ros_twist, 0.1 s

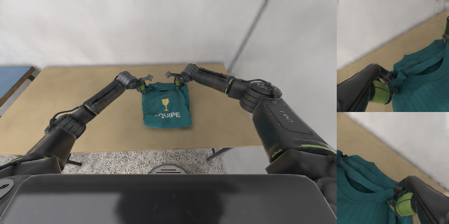R 634 -54 79, -6 10 -99, 99 13 -4, 0, tips 17 46 121, 21 60 125, 4 60 125, -13 57 122, -28 58 109. L 600 153 79, 0 -17 -99, -99 -11 1, 0, tips 16 -46 121, 20 -60 125, 4 -58 124, -12 -55 122, -27 -57 109. Base. Head 0 57. Camera 95 1 627, 54 0 -84, 0 -100 0

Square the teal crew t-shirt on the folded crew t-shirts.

right_twist: {linear: {x: 0.003, y: -0.002, z: 0.017}, angular: {x: 0.00, y: 0.00, z: 0.00}}
right_gripper: {position: 0.000}
right_thumb: {thumb_x: 0.000, thumb_y: 0.010, thumb_z: -0.007}
right_index: {index_x: -0.002, index_y: -0.012, index_z: -0.005}
right_middle: {middle_x: 0.000, middle_y: 0.000, middle_z: 0.000}
right_ring: {ring_x: 0.000, ring_y: -0.013, ring_z: 0.001}
right_little: {little_x: 0.000, little_y: 0.000, little_z: 0.000}
left_twist: {linear: {x: 0.001, y: -0.002, z: 0.019}, angular: {x: 0.00, y: 0.00, z: 0.00}}
left_gripper: {position: 0.000}
left_thumb: {thumb_x: 0.000, thumb_y: 0.000, thumb_z: 0.000}
left_index: {index_x: 0.000, index_y: 0.000, index_z: 0.000}
left_middle: {middle_x: 0.000, middle_y: 0.000, middle_z: 0.000}
left_ring: {ring_x: 0.000, ring_y: 0.000, ring_z: 0.000}
left_little: {little_x: 0.000, little_y: 0.000, little_z: 0.000}
cmd_vel: {linear: {x: 0.000, y: 0.000}, angular: {z: 0.00}}
head: {pan: 0.00, tilt: 0.00}
